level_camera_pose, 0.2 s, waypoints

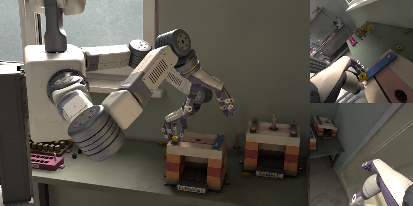R 143 405 1204, 0 100 0, 96 0 27, 96, tips 15 -12 123, 21 106 124, 4 106 125, -13 107 122, -28 104 102. L 86 690 1742, 0 100 -1, 93 0 -38, 24, tips 14 -27 124, 25 -66 126, 6 -67 125, -10 -43 56, -22 -41 51. Base. Camera 896, 0 30 95, 100 0 0
R536601551500600500596500527096t500500500i500500500m500500500r500500500l500500500 L522672685500600499593500462024t500500500i500500500m500500500r500500500l500500500 B500500500

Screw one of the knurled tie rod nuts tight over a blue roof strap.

L522672685500600500600500496038t500508500i499490500m500493500r500501502l500500503
